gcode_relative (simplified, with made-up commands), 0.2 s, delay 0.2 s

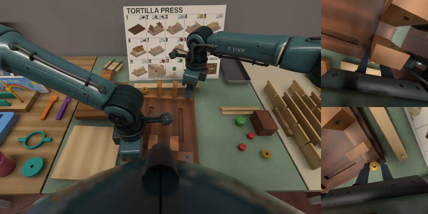R 537 -113 65, -1 0 -100, 93 -37 -1, 32. L 293 66 68, -1 0 -100, -100 -4 1, 32. Base. Head 0 51. Camera 106 0 503, 63 0 -78, 0 -100 0

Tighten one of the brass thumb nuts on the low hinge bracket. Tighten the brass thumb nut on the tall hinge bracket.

T1 G91 G1 X0.0 Y0.0 Z0.0 A0.0 B-0.1 C26.0 S32.0
T2 G91 G1 X0.1 Y0.0 Z0.0 A0.1 B0.4 C26.1 S31.6
